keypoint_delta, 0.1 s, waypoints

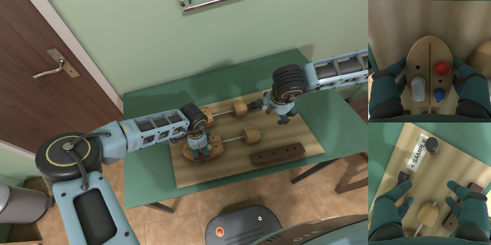R 243 565 363, 16 96 24, 65 9 -75, 65, tips 19 -41 131, 19 41 131, -19 41 131, -19 -42 131. L -41 639 269, 0 100 0, -20 0 98, 79, tips 19 47 131, 19 -48 132, -19 -50 131, -19 51 131. Base. Camera 677, -13 85 52, 99 15 0

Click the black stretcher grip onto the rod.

R528506508491490518524488541t500500500i500501500m500500500r500500500 L501500500502499486495500515t500486500i500523499m500527500r500473500 B500500500
